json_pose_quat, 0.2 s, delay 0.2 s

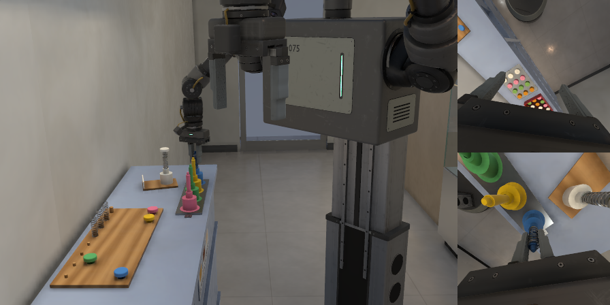R -43 -718 103, 0 0 -100, 37 -93 0, 19. L 576 236 524, 0 0 -100, 0 100 0, 110. Base. Camera 1051 741 657, -63 -73 -28, -75 66 -3
{"right": {"position": [-0.043, -0.718, 0.103], "rotation": [0.002, -0.982, -0.189, -0.001], "gripper": 0.019}, "left": {"position": [0.576, 0.236, 0.524], "rotation": [0.000, 0.000, -1.000, 0.000], "gripper": 0.110}, "base": [0.000, 0.000, 0.000]}

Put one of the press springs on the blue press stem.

{"right": {"gripper": 0.039}}
